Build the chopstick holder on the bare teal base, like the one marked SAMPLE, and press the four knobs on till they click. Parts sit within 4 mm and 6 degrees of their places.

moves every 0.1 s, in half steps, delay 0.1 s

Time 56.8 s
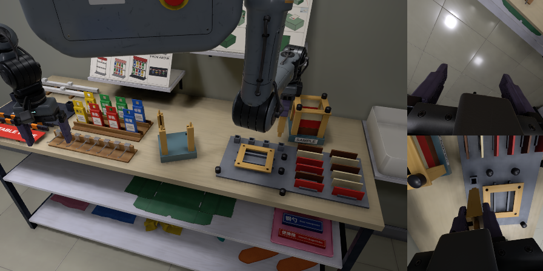C538 R569648475500600500486500401027e529593393 L388630411500600500599500512094e326522388

R441502513500464500500
R441502513500464500500
R442504511500464500500
R442504511500464500500
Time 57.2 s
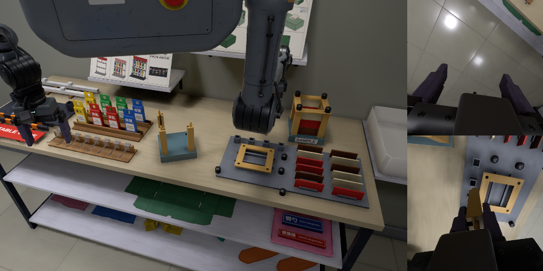C538 R556648478500600500514500401027e529592391 L388630411500600500599500512094e326522388

R442502511500464502500
R441502513500464502500
R441502513502464500500
R443502513502464500500
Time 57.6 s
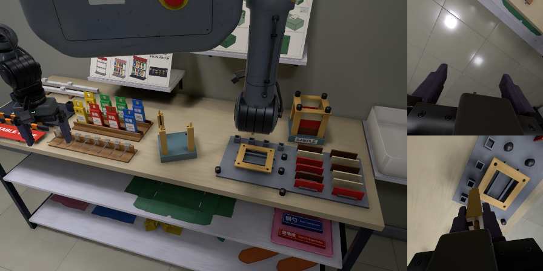C538 R543649480500600500541500409027e530592391 L388630411500600500599500512094e326522388

R442504511500464502500
R441502513500464500500
R441502513500464500500
R444502511500464500500
